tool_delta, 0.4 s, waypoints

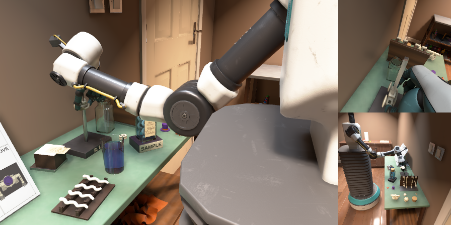R -252 281 823, -40 91 11, 40 6 92, 23, tips 15 23 124, 15 76 125, 6 45 63, -10 42 56, -22 41 51. Base. Camera 427, 1 34 94, 100 -2 0

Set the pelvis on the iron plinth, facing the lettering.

R500500502500500500486t500502499i500497500m500500500r500500500l500500500 B500500500
